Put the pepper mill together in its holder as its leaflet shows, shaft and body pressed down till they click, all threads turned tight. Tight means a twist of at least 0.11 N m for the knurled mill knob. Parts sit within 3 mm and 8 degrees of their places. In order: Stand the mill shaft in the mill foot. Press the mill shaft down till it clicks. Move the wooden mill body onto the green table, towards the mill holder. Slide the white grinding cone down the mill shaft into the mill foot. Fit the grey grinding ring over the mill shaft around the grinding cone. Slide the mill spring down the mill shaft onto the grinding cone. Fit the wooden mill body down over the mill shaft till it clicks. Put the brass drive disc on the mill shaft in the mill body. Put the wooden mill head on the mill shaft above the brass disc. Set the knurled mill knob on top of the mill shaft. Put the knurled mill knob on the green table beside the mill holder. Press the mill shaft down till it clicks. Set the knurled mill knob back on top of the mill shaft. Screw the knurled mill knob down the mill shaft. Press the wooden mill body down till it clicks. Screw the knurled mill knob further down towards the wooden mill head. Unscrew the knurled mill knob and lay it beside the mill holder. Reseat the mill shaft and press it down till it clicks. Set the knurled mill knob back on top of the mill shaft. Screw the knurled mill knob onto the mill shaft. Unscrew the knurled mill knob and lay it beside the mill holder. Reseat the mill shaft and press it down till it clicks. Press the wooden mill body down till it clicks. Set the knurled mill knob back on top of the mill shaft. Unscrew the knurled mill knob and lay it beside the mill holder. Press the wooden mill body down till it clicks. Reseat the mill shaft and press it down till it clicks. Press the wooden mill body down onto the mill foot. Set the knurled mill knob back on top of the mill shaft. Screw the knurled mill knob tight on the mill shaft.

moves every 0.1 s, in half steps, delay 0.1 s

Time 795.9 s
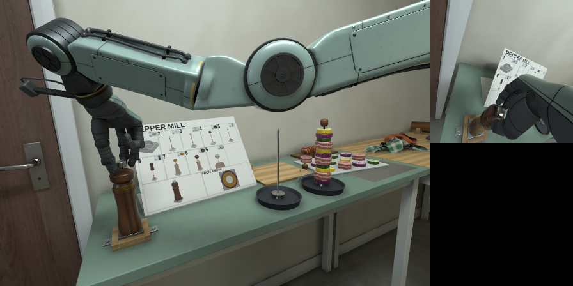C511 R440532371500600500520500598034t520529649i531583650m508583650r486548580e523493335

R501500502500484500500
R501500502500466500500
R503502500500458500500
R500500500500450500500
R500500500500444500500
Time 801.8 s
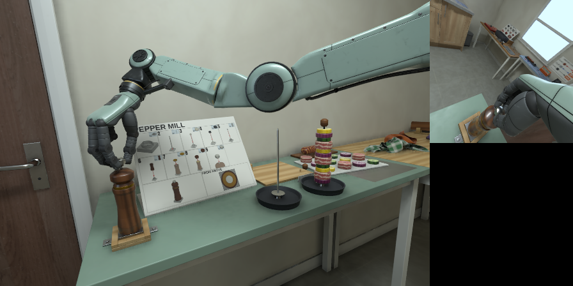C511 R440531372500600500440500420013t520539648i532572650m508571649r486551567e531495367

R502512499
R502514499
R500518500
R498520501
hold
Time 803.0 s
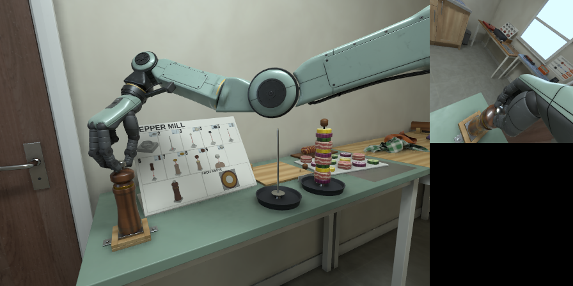C511 R440532372499600500432499426013t520539648i531572650m508570649r486551567e533503366

R500514500500556497500
R500514500500562497500
R502516499502566499500
R502516499502574499500
R502516499500580497500
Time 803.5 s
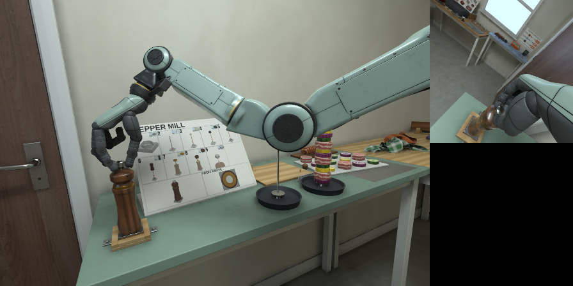C511 R441532372499600500403499475013t519539648i532571650m508570649r486551567e539520358

R499516498500582497500
R499516498500584497500
R502516499500586497500
R500516497502586496500
R500516497502584496500t506533487i495480492
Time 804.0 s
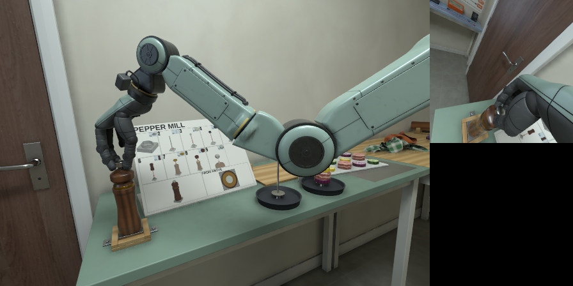C511 R441532372499600499415499552013t519539648i532571650m508570649r486551567e538523345

R500516497502582496500
R500516497500582497500
R500516497500574497500
R499516498500566497500
R499516498500562497500
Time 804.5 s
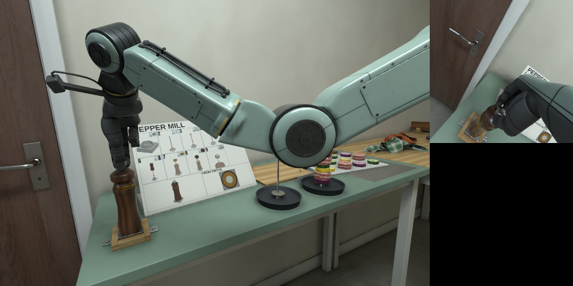C511 R441532372499600500473500596014t521538648i530572650m508569649r486551567e530511336

R500516497500554497500m500489495
R499516496500546497500
R499516498500542497500
R499516498500526497500
R500516497499510498500
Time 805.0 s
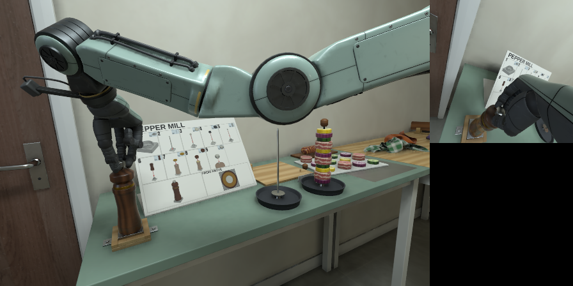C511 R441532372499600501518499598014t521538648i530572650m508569649r486551567e523493335

Rt503534486m499489496
hold
hold
R500510500
R500506500
R499502498
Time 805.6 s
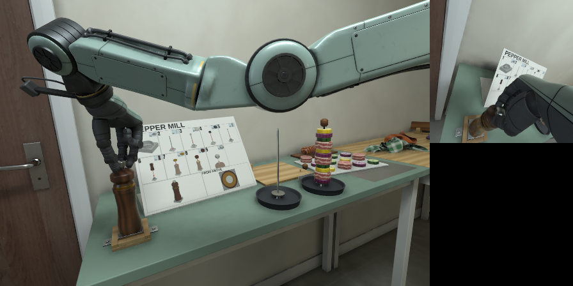C511 R441532371499600501520500598013t521538648i530572650m507569649r486551567e523493335

R499500498t502533486i498478491
hold
R500500500
hold
hold
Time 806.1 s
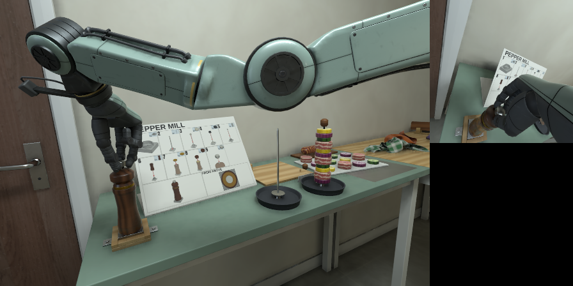C511 R440532371500600500520500598012t518539648i533571650m507570649r486551567e523492335

Rt505529490i495482493m500489495
Rt502514496i497492497m500495498
Rt500499500i500501500m500500501
Rm500501500
Rm500501500
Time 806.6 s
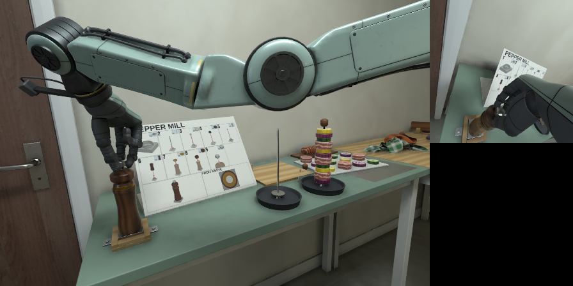C511 R440532371500600500520500598016t518536648i533572650m507571650r486551567e523492335

Rt500501500i500501500m500501500
Rt500499500i500502500m500502500
Rt500496500i500506500m500508500r500499502
Rt501491500i499511499m501513500r500498506
Rt501493500i498508500m501512500r500499506
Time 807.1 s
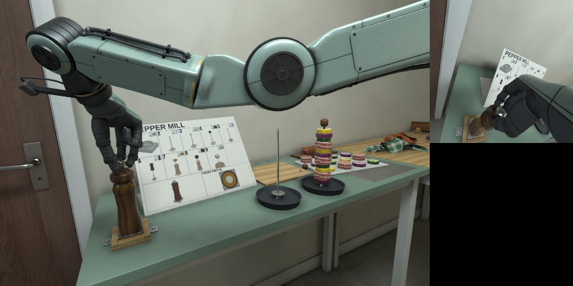C511 R440532371500600500520500598027t518532648i533578650m507578650r486550570e523492335

Rt501497500m501505500r500499507
Rt501500500r500499506
Ri499500500m500498500r500499505
Rr500499503
Rr500500502
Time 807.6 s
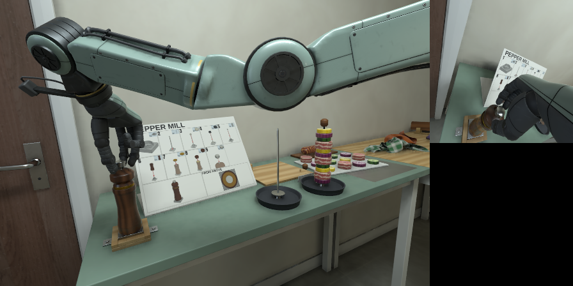C511 R440532371500600500520500598035t519529648i531583650m508583650r487548579e523492335

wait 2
R500500500500482500500
R502500499500466500500
R503502500500458500500
R501500502500450500500
R501500502500444500500
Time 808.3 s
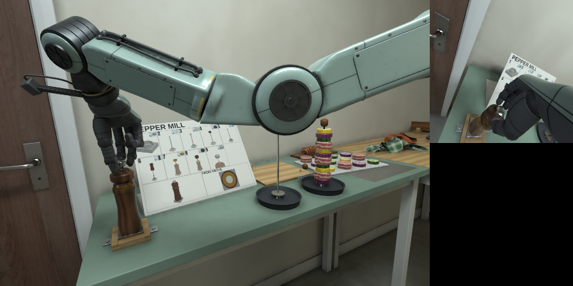C511 R441532371500600500499500600035t519529648i531583650m508583650r486549580e526503335

R501500502500440500500
R501500502500432500500
R501500502500424500500
R501500502498420501500
R500500503497418500500
